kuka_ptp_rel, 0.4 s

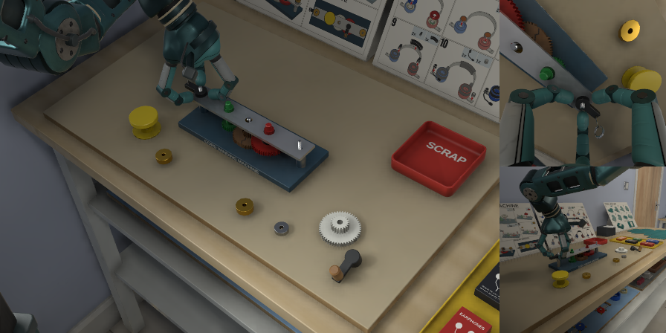R joints 13 27 56 -40 -89 -80, 489 -166 64, 0 -1 -100, 33 94 -1, 32, tips 0 -24 137, 21 12 137, -21 12 136. Torso joints 813. Base. Camera -441 -454 894, 67 16 -72, 13 -99 -9

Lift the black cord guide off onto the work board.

PTP_REL {A1 0.00, A2 -0.03, A3 0.07, A4 0.00, A5 -0.02, A6 -0.02}
GRIP(17.6)
SET_thumb({thumb_x 0.0, thumb_y 5.5, thumb_z 0.0})
SET_index({index_x -5.1, index_y -3.8, index_z 0.0})
SET_middle({middle_x 5.0, middle_y -2.7, middle_z 0.0})
